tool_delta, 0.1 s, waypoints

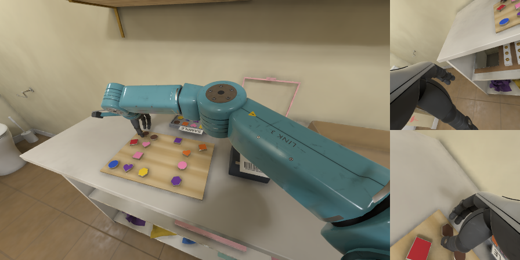R -218 346 440, 1 100 2, 6 -2 100, 37, tips 15 20 124, 24 73 125, 6 73 125. L -446 296 21, 0 100 0, 41 0 -91, 96, tips 15 12 123, 21 -106 124, 4 -106 125. Base. Head -24 38. Camera 380, 0 62 79, 100 0 0

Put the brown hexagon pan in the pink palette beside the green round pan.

R500499508500500500501t500499500i500500500m500500500 L500500500500500500500 B500499500 E501500
